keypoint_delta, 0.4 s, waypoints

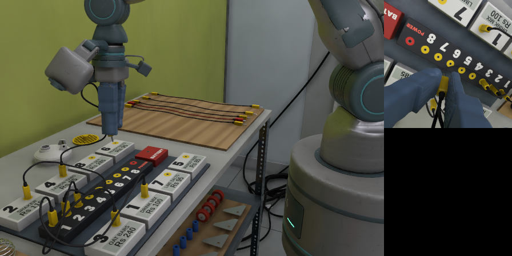R -174 275 706, -4 99 -10, -15 -11 -98, 11. Base. Camera 1283, 0 36 93, 100 0 0

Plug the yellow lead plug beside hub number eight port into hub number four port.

R485488466512498502496503531 B500500500
